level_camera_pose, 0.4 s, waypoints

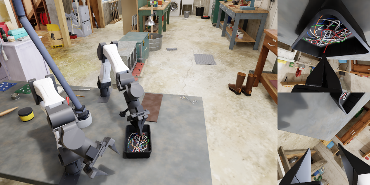R -112 542 451, 76 65 -7, 49 -51 71, 75. L -13 593 653, 31 74 -59, 86 4 50, 0. Camera 1459, -1 50 87, 100 3 0
R472636363576565493549449571075 L497648413531574441586504550000

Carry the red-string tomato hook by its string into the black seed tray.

L495653412530575441586504550000
